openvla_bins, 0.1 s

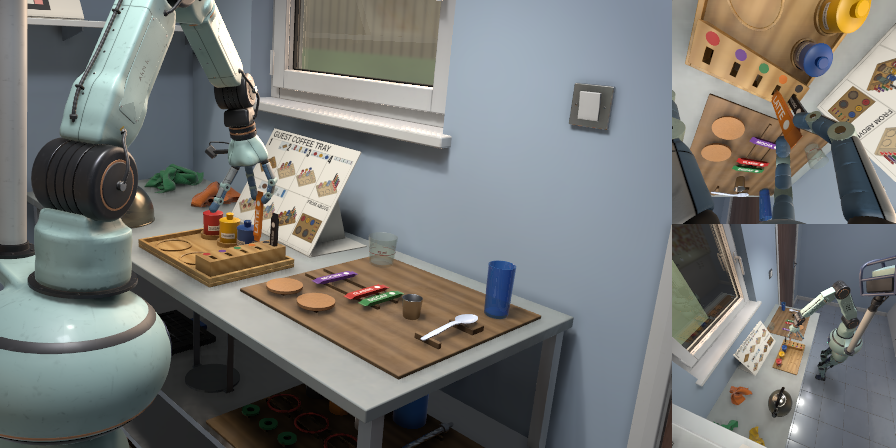R -186 -62 1553, 13 89 43, 71 -39 59, 89, tips 0 -116 124, 18 10 148, -18 9 147. Base. Camera 560, 5 -96 -28

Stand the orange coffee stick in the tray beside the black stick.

128 128 128 128 128 128 156 128 128 128 128 128 128 128 128 128 128 128 128
